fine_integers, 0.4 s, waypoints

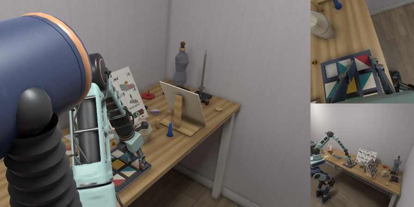R 365 -441 45, 2 -35 -94, -100 -5 -1, 51. Base. Camera -307 223 832, 58 -66 -48, -74 -67 3
36455,-44089,4472,20773,-19828,3838,5082,0,0,0

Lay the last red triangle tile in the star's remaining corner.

36740,-43806,6660,20777,-19830,3846,5081,-3,-17,0
